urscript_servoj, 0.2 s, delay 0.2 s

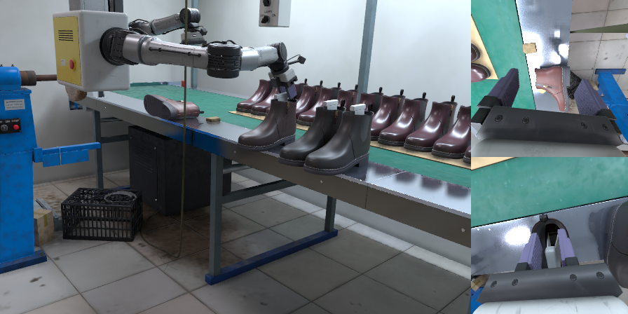R joints 77 71 -74 95 -107 68 27, 583 -479 946, 49 -1 -87, -2 -100 0, 29. L joints 98 27 -79 100 -81 95 -29, 508 61 1066, 6 -13 -99, -97 22 -9, 94. Torso joints 245. Base. Camera -625 -1641 1136, 61 75 -26, 78 -63 3
servoj([1.3467, 1.2401, -1.2980, 1.6646, -1.8618, 1.1788, 0.4693]) # right
rq_move(176) # right
servoj([1.7142, 0.4798, -1.3815, 1.7430, -1.4206, 1.6524, -0.5093]) # left
rq_move(0) # left
set_torso([0.245])
set_base([0.000, 0.000, 0.0000])

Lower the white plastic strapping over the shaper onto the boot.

servoj([1.3467, 1.2379, -1.2977, 1.6627, -1.8631, 1.1784, 0.4700]) # right
rq_move(156) # right
